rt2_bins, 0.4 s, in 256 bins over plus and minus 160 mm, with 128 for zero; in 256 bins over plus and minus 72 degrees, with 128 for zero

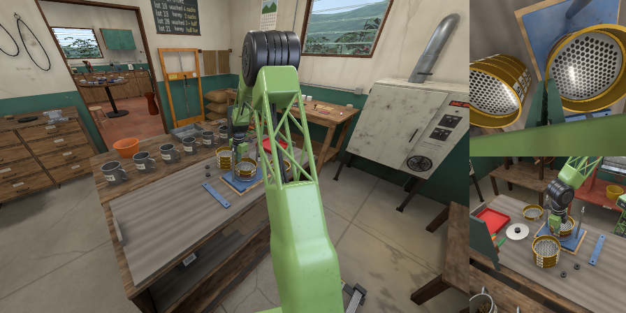R 845 12 101, 0 0 -100, -86 -51 0, 4. Base. Head -10 33. Camera 28 179 681, 83 -15 -54, -18 -98 0

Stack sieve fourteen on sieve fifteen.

0 128 128 131 128 128 128 255 128 128 128 128 128
